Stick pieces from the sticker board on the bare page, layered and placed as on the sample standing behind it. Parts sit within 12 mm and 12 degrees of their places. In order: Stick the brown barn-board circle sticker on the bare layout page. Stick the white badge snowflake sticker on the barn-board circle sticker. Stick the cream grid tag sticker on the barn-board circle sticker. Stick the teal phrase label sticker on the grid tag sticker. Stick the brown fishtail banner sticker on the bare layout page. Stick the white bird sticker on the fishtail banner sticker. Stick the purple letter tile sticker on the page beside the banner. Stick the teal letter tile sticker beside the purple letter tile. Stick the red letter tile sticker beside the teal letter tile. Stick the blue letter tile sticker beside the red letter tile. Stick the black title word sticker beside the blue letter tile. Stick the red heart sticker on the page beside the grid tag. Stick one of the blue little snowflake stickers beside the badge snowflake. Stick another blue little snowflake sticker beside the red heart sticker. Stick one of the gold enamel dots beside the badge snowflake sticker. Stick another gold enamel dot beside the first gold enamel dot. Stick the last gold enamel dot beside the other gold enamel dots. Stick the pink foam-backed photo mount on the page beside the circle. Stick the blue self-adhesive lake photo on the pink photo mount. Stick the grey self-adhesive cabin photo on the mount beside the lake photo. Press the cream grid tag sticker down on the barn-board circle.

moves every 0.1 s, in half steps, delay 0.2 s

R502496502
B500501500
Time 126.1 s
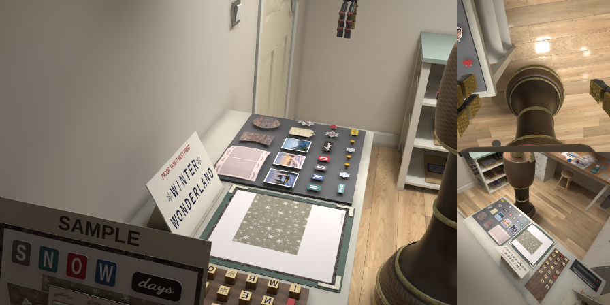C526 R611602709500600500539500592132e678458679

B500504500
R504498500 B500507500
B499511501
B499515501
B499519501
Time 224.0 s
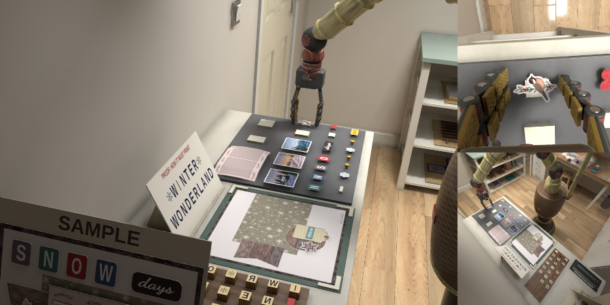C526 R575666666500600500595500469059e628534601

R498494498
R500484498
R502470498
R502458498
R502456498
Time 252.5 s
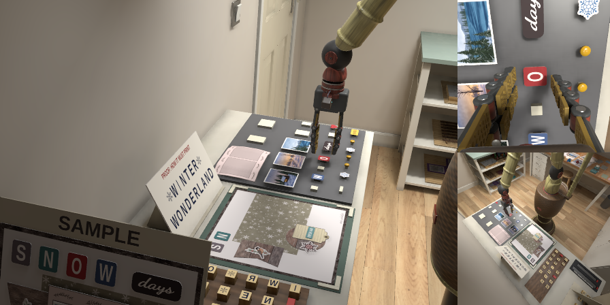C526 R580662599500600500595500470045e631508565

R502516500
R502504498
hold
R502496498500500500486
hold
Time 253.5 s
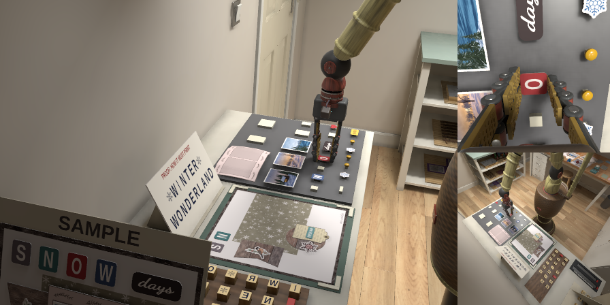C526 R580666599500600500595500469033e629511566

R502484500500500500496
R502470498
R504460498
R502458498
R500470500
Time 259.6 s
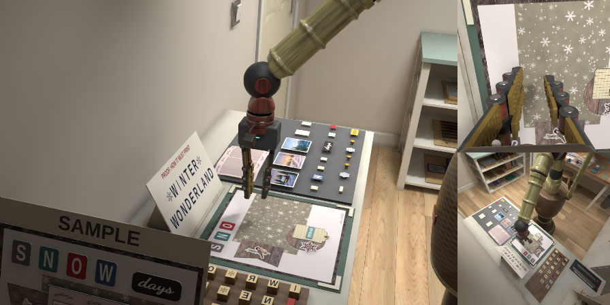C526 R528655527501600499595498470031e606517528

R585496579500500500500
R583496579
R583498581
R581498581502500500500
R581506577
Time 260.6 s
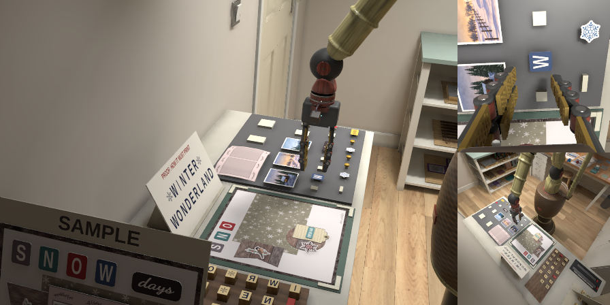C526 R569658568500600500595500470045e628504549

hold
hold
R504512500
R504528500
R504536500
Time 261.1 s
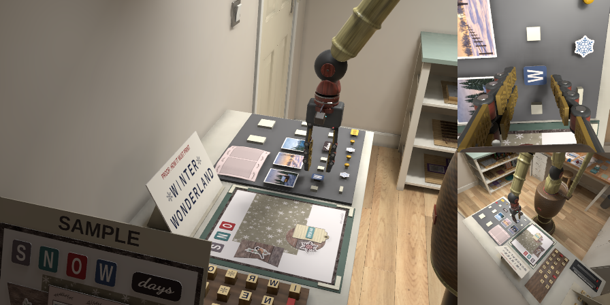C526 R571659570500600500595500470045e628505549

R500530500
R502516500
hold
hold
R504496500500500500486
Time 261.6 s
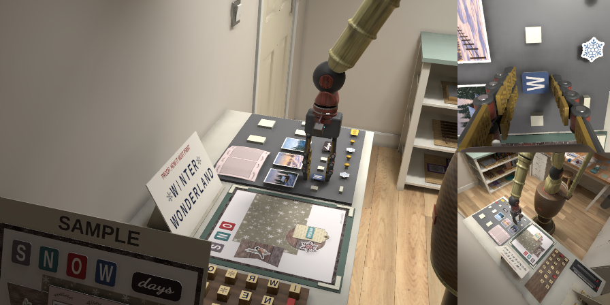C526 R571666570500600500595500470045e624509551

hold
hold
hold
R502498502
hold
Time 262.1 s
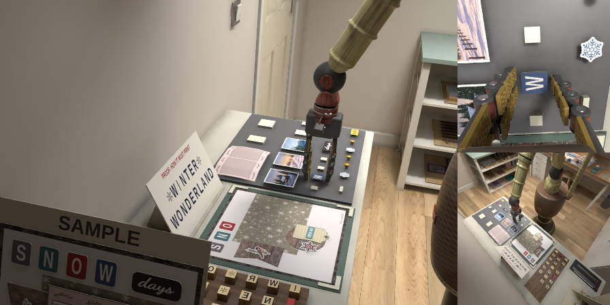C526 R571666570500600500595500470040e624509550

hold
R502498500500500502495
R502494500
R502484500
R502472502
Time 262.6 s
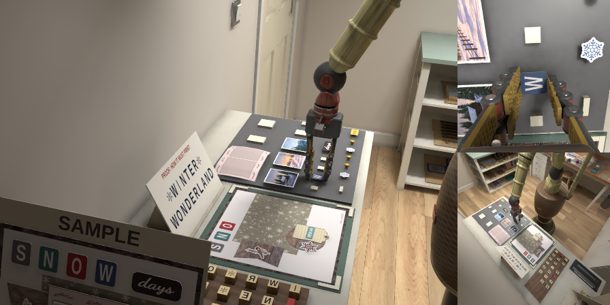C526 R571666570500600500595500470033e624509550

R502460502
R502458500
R500470500
hold
hold
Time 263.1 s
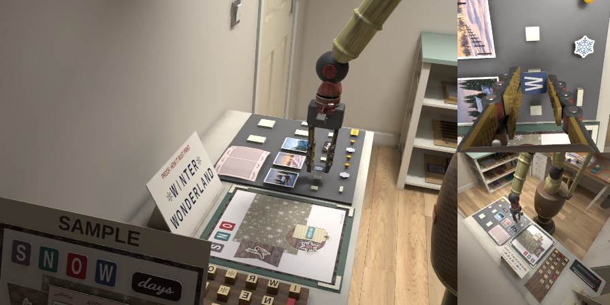C526 R571658570499600501595501470033e629504549

hold
R492494493
R481488481
R460486466
R445486455
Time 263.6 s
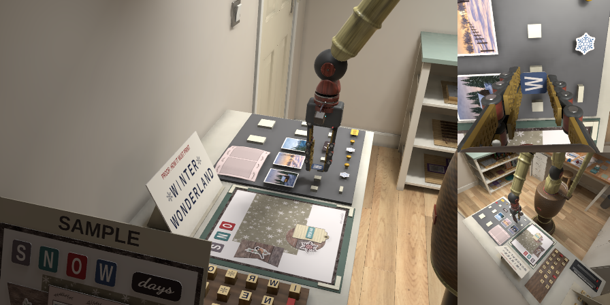C526 R569658568500600500595500470033e628504548

R428488444
R420492437
R418498433
R418500433
R418502435
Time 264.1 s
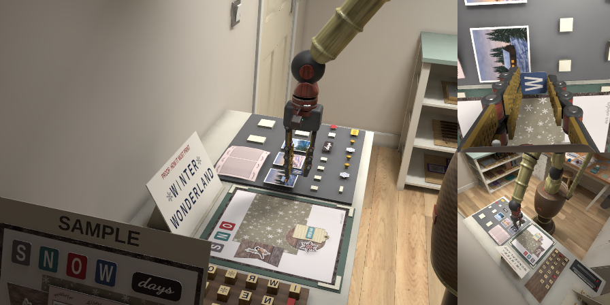C526 R550656553500600501595500470033e618508540

R418502435
R418502435
R418500433
R418504433
R420510437
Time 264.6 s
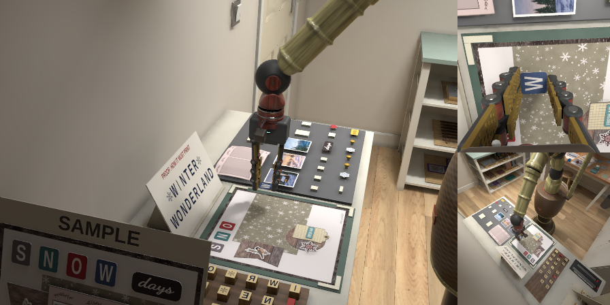C526 R528657535500600501595500470033e606518531

R435530450
R454544463
R477546481
R490532493498500502510
R500516500500500502506
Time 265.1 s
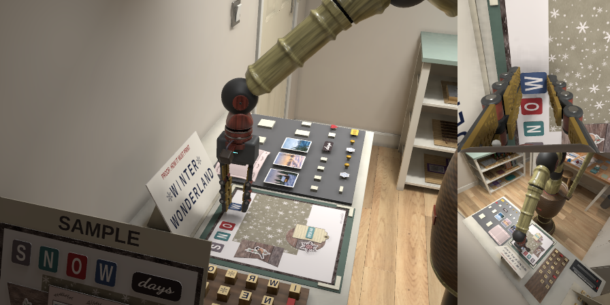C526 R512666523501600500595500470033e595531525

hold
hold
hold
hold
hold
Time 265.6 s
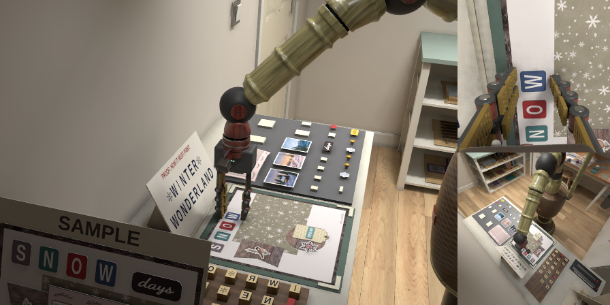C526 R512668522500600501595500470041e594533525

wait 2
R502488502
R504482502498500500487
R508484500498500498500
R514494497500500496474
R516500495500500496500
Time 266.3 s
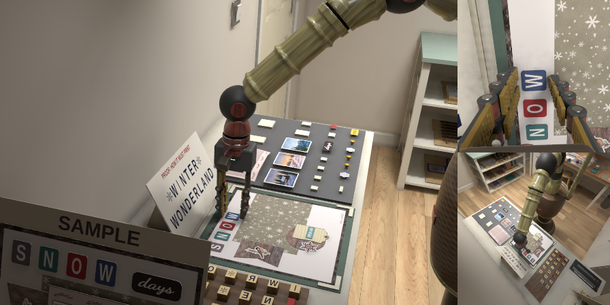C526 R512667523500600500595500470039e595532525

R516500495498500496500
R512504499
R506506502
R504508502
R502506500
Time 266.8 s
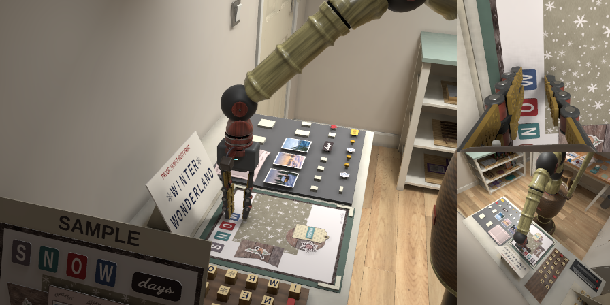C526 R515668522503600499595497470020e595532525

hold
hold
R506482506
R511460513500500500526
R524434531
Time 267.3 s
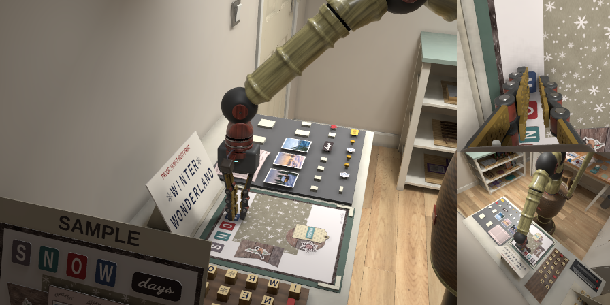C526 R515669522503600499595497470013e595532525

R539426550
R554442571
R565470586500500500500
R570492594
R568496594
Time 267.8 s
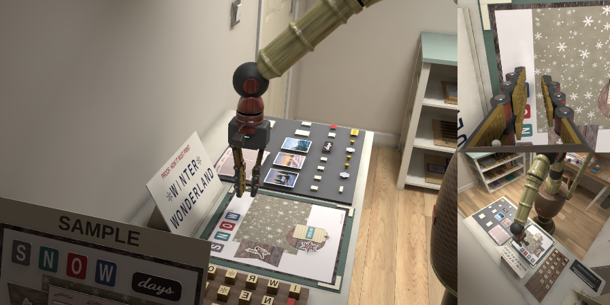C526 R524655534502600499595498470027e605518532

R570496592
R572496592502500500500
R572496594
R572496594
R568496594
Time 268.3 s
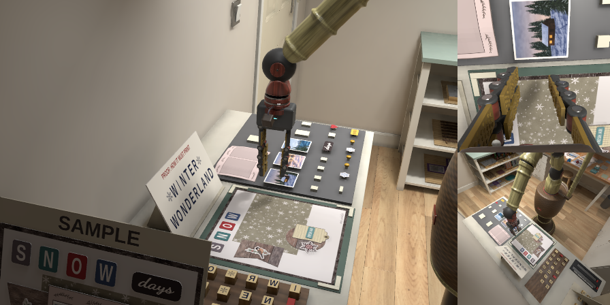C526 R541655558501600499595498470039e615511544

R570498592500500500500
R570498592
R568496594502500500500
R570496594502500500500
R568496592
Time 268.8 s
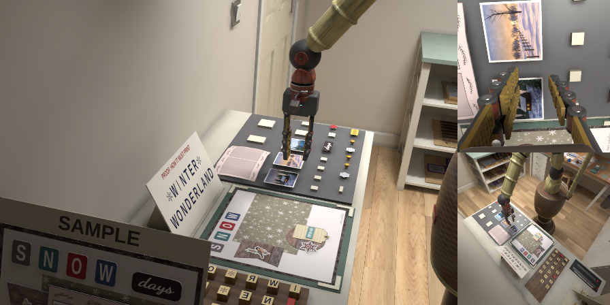C526 R559655583501600499595499470039e624508557

R570500592502500500500
R570504592
R568508590502500500500
R561512584
R548514565
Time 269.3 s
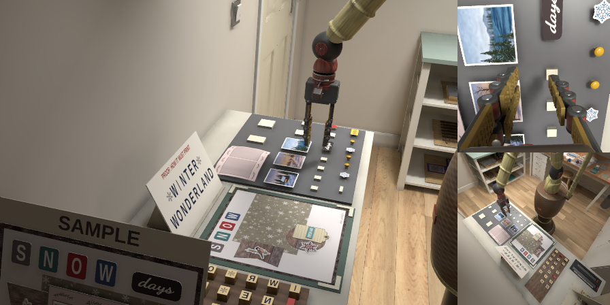C526 R577655607500600499595500470039e633507569

R535510546502500500500
R517504523
hold
hold
hold
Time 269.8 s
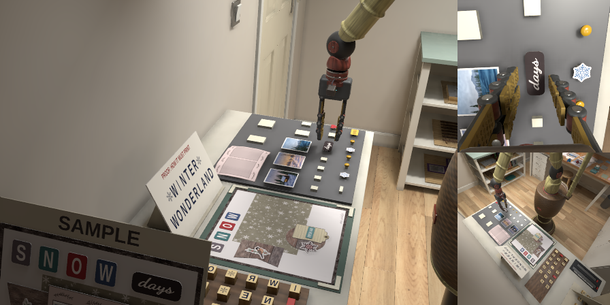C526 R586659621500600499595500470039e636509575

hold
hold
hold
R502496496
hold
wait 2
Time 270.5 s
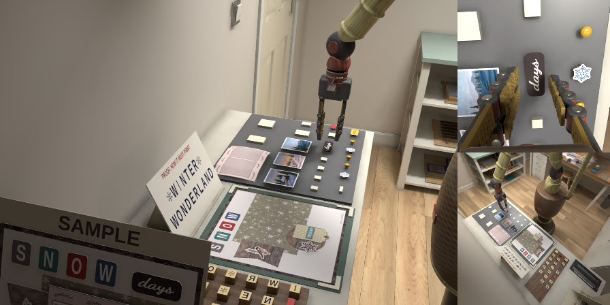C526 R586659620500600500595500470039e636509575

R502512500
R502528500
R502538500
R502532500
R502516498
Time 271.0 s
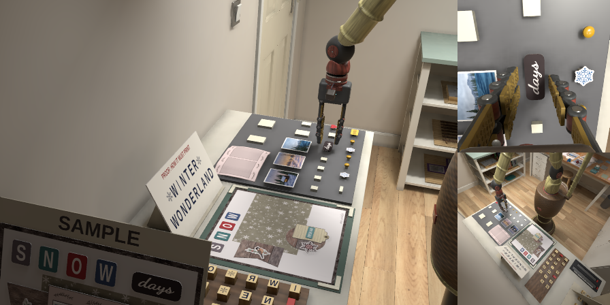C526 R586664621500600500595500470039e634512577

hold
hold
R502496498500500500486
hold
hold
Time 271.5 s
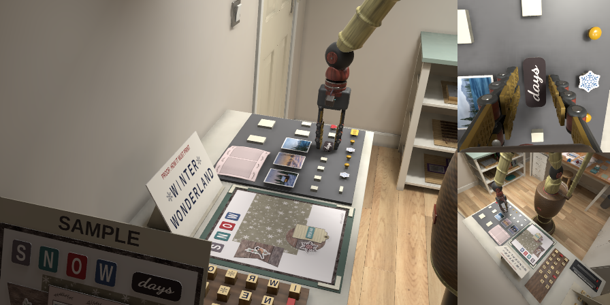C526 R587666621500600500595500470039e633514578

hold
hold
hold
hold
R500496498502500500496
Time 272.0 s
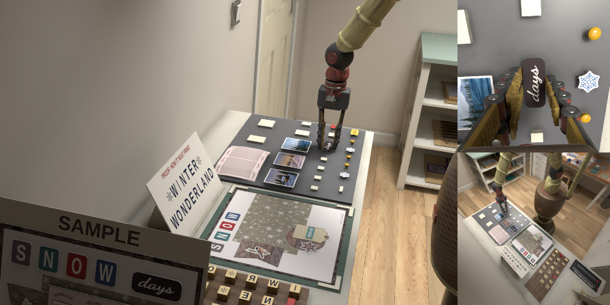C526 R587666621500600500595500470027e633514578

hold
hold
R502494498
R502484498
R502472498
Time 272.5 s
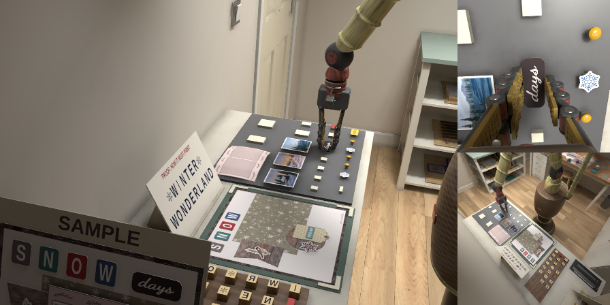C526 R587666621500600500595500470027e633513577

R502460498
R502458498
R502470498
hold
hold
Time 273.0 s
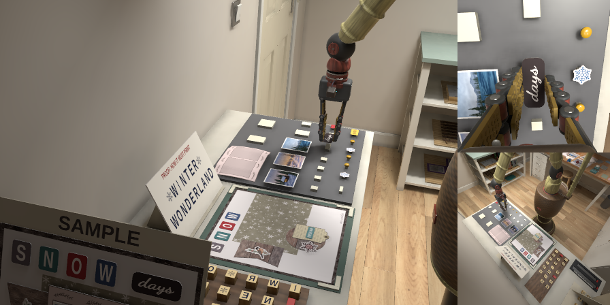C526 R587658621500600500595500470027e636509575

hold
R491494487
R480490471
R463486452
R448484437
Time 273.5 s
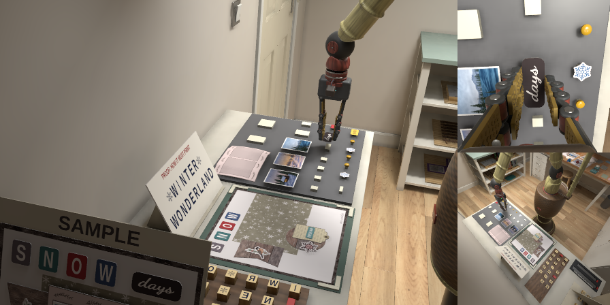C526 R585658618500600500595500470027e635508573

R435486424
R429490414
R426496410
R426498412498500502500
R426500412
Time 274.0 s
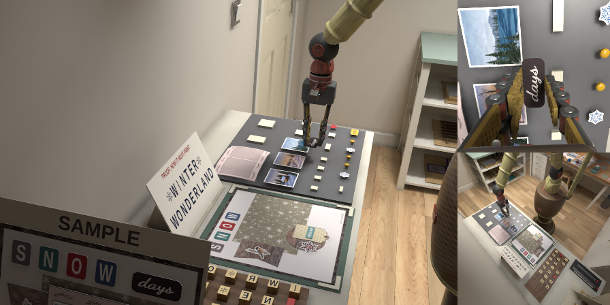C526 R568656599501600501595499470027e627508563

R426500412
R428502412
R427500414
R429502414
R427500414
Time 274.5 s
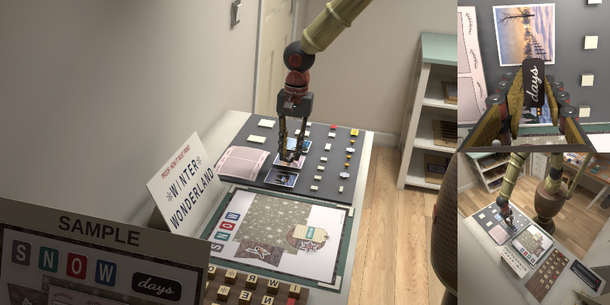C526 R550656578501600501595500470027e619511554

R427502414
R427500414
R429502414
R431508418
R440528432
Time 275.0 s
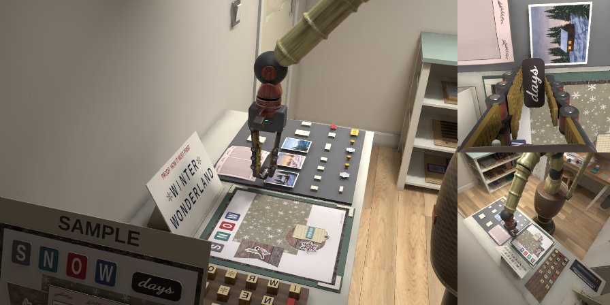C526 R528658552501600501595499470027e606519540

R455546447
R474548470
R489534487500498502510
R500516498500498502506
R502502500
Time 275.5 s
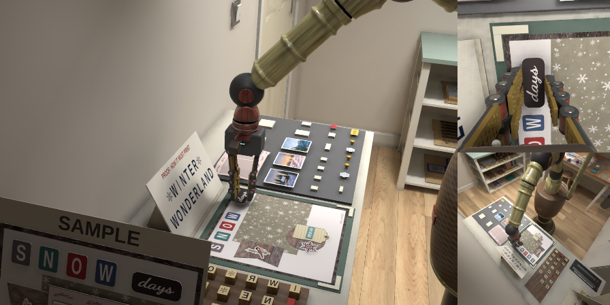C526 R517668540501600500596499471027e597529534

hold
hold
hold
R502496502
R502488502
R504482502500500500489
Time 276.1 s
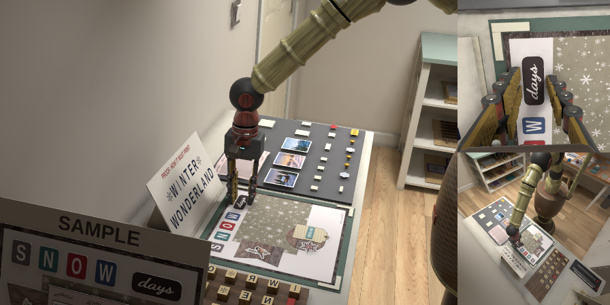C526 R517669540500600500596500471033e597530534

R508486500
R512494497498500498480
R514498497498500496500
R514500499498500494500
R510504499
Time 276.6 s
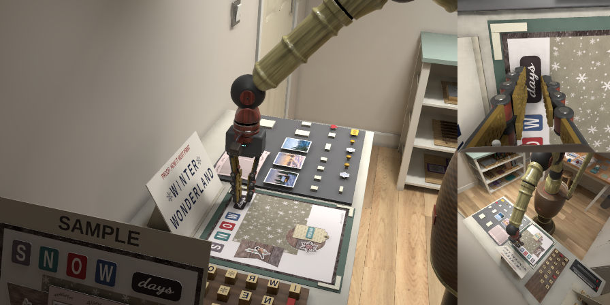C526 R519667539501600500596499471011e598528534

R506508500
R504508500
R502506500
hold
hold
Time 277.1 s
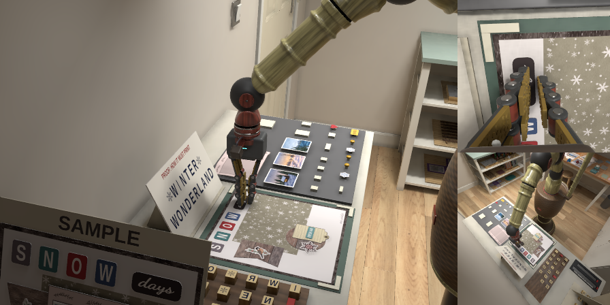C526 R520669539503600499596496471009e597530534

R506482506
R511462513500500500528
R522436533
R537426550
R550442571
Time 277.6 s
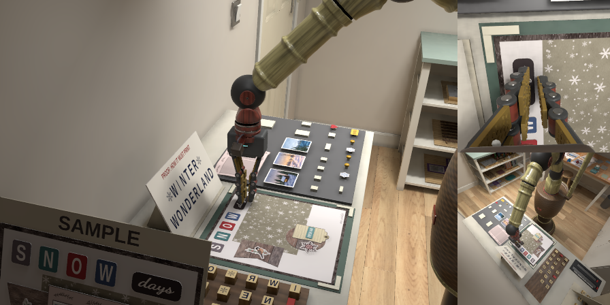C526 R521664541503600499596497471010e600525535

R559468584500502500500
R562490594
R562494594500500500500
R564498594
R564496594
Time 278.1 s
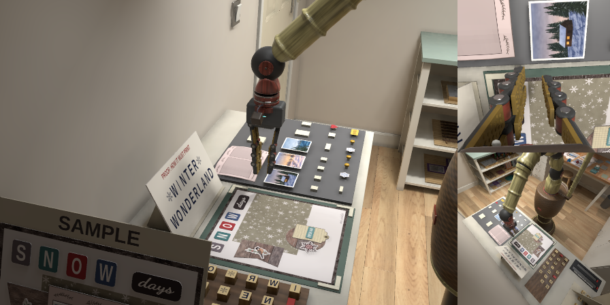C526 R534655561502600499595497470030e611515546

R566496594502500500500
R566496594
R566496594
R564498594
R562498594
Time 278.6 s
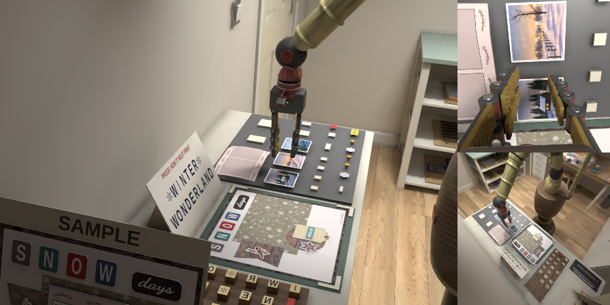C526 R551654586502600499596498471037e620511558

R564498592
R564496592502500500500
R564496592
R564496592
R564498592502502500500
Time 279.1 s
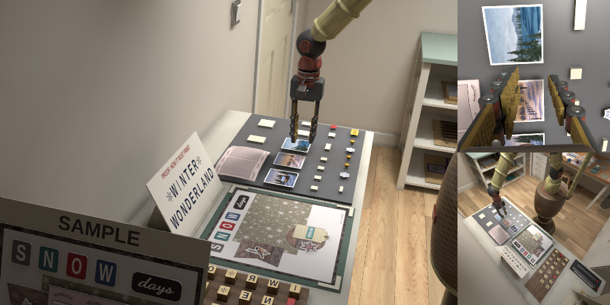C526 R567654611501600499596498471037e628511570

R564498592
R562498592502500502500
R562500592
R562502590
R561508586
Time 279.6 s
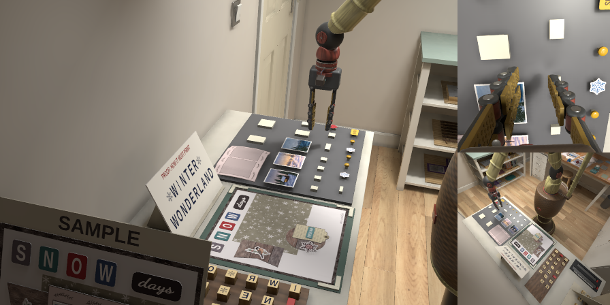C526 R583655636500600499595500470037e636513583

R555512581
R544512563
R531508544
R517502521502500500500
hold
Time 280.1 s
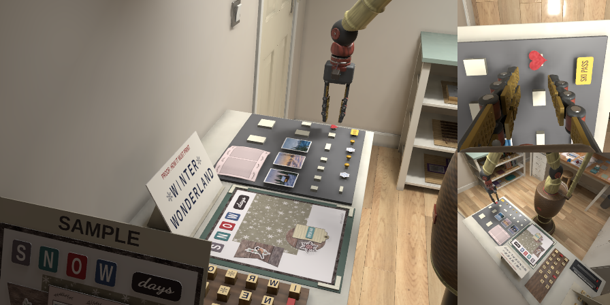C526 R597658655500600499595500470037e641517593

hold
hold
R500514500
R500530500
R502538498
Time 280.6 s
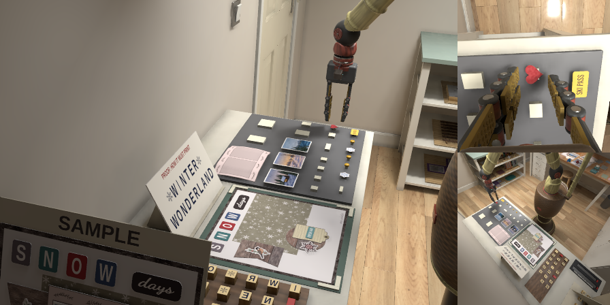C526 R599658658500600500595500470037e642518594

R500530498
R502516498
hold
hold
R500496498500502500486
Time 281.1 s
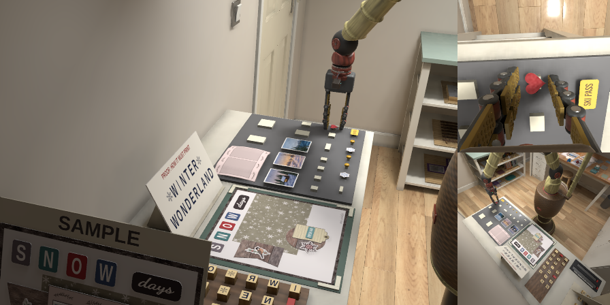C526 R598667659500600500595500470037e640523597

R500496498
hold
hold
hold
hold
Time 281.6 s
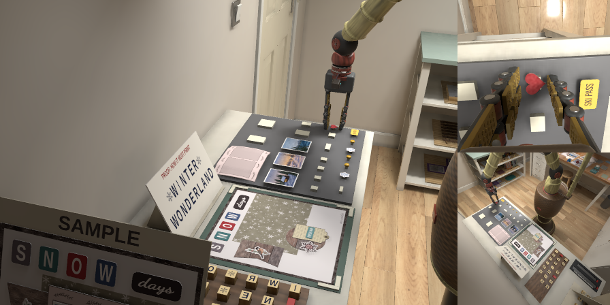C526 R599666659501600500595499469030e640523597

R500496498
R502484498500500502496
R502470498
R502458498
R502456498
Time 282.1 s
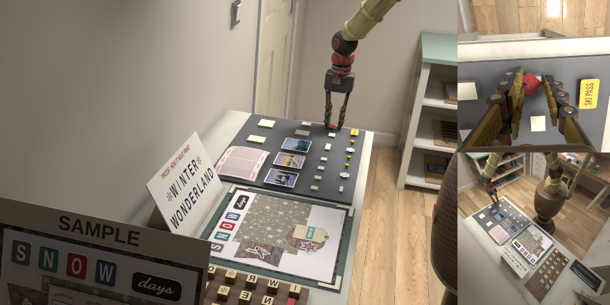C526 R598665659500600500595500469026e641521596

R502470498
hold
hold
hold
hold
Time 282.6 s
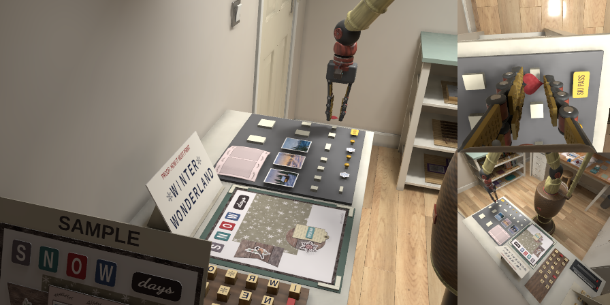C526 R598658659500600500595500469026e642518595

hold
hold
R497494482
R492490464
R486486439
R481484417
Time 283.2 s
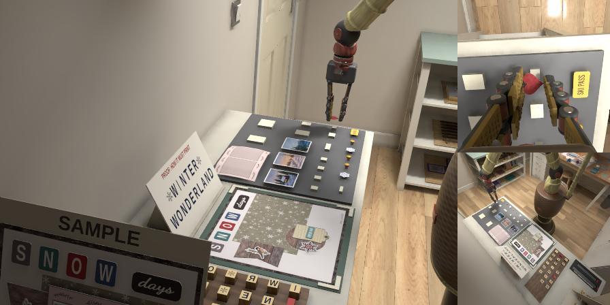C526 R598658657500600500595500469026e642517593

R474486399
R471488392
R473494385498498498500
R471496386
R471498386
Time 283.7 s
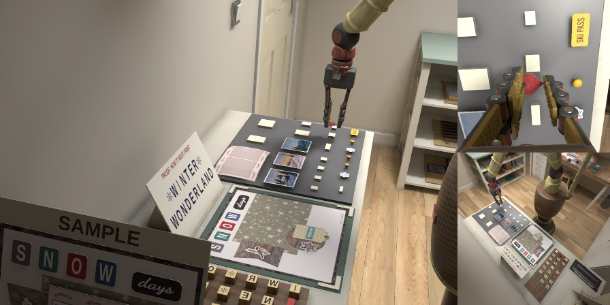C526 R592656633500600501595500469026e639509579

R471500388
R473500387
R473500385
R471498386
R471500388
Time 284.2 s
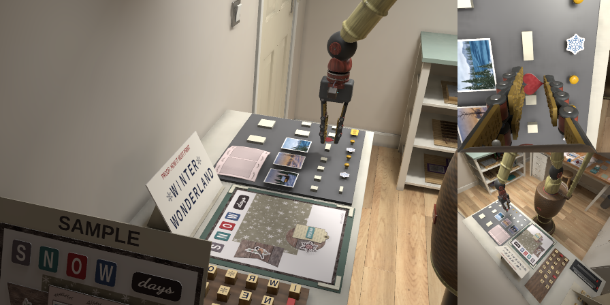C526 R584656604501600501595500470026e635504564

R471500388
R471500388
R471498388
R471500388498500502500
R469500390
